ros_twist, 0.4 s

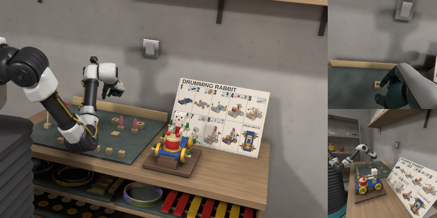R 567 -294 182, 32 41 -85, 87 -48 10, 8, tips 15 30 125, 15 62 125, 6 44 75, -10 40 66, -21 39 59. Base. Camera -1035 -696 690, 94 8 -32, 12 -99 9

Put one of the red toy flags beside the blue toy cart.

twist: {linear: {x: -0.002, y: 0.000, z: 0.001}, angular: {x: 0.00, y: 0.00, z: 0.00}}
gripper: {position: 0.008}
thumb: {thumb_x: 0.000, thumb_y: 0.000, thumb_z: 0.000}
index: {index_x: 0.000, index_y: 0.000, index_z: 0.000}
middle: {middle_x: 0.000, middle_y: 0.000, middle_z: 0.000}
ring: {ring_x: 0.000, ring_y: 0.000, ring_z: 0.000}
little: {little_x: 0.000, little_y: 0.000, little_z: 0.000}
cmd_vel: {linear: {x: -0.039, y: 0.182}, angular: {z: 0.476}}
